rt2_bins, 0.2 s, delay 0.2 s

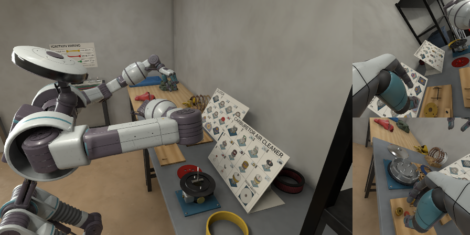R 558 247 91, 1 1 -100, 68 73 2, 32, tips 21 32 153, 33 84 154, 9 84 154. L 749 447 309, 18 -34 -92, -44 81 -39, 12, tips 22 -35 153, 23 -81 155, 9 -54 92. Base. Camera 276 -925 774, 31 85 -43, 94 -35 -1

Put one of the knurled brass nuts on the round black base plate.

0 128 128 127 128 128 128 186 128 128 128 128 128 128 128 128 128 128 128 128 128 128 128 228 128 128 128 128 128 128 128 128 128 128 128 128
